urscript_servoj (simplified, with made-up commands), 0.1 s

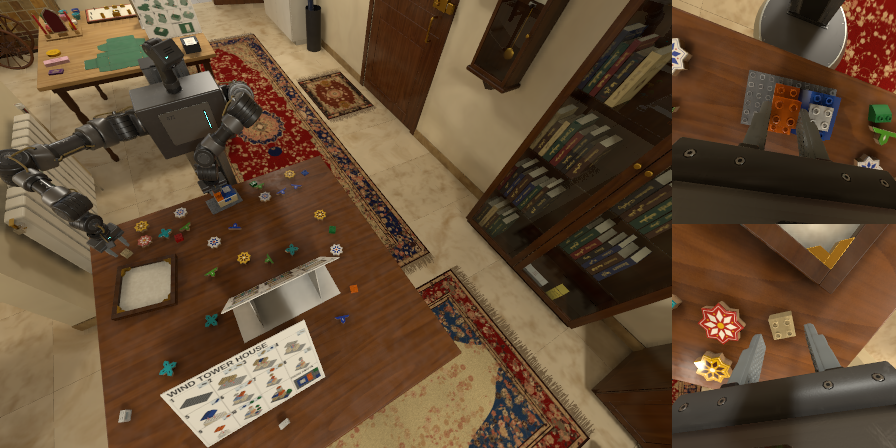R joints 118 60 -131 105 -72 8 -83, 462 -496 56, 0 0 -100, 57 -83 0, 49. L joints 115 -4 -120 104 -42 35 -152, 373 -46 98, -34 -3 -94, -10 100 0, 30. Torso joints 616. Base. Camera 1394 -20 1156, -46 31 -83, 49 87 5
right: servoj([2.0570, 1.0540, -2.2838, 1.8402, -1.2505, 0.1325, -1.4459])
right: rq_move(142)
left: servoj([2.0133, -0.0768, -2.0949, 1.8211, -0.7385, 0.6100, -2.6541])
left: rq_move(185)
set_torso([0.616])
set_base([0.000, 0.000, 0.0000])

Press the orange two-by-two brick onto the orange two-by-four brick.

left: servoj([2.0115, -0.0761, -2.0963, 1.8223, -0.7381, 0.6075, -2.6547])
left: rq_move(255)
set_base([0.000, 0.000, 0.0002])
